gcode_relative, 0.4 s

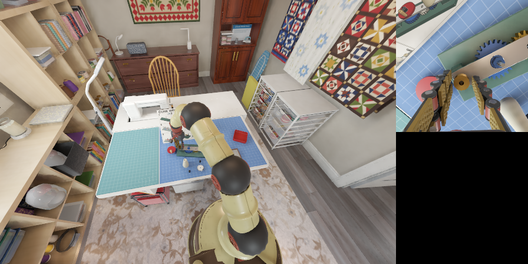R 677 146 75, 0 0 -100, -70 -71 0, 35. Camera 55 173 988, 61 -18 -77, -28 -96 0

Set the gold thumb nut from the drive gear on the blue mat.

G91 G1 X0.0 Y0.5 Z0.2 A-0.1 B0.2 C-51.2 S35.3
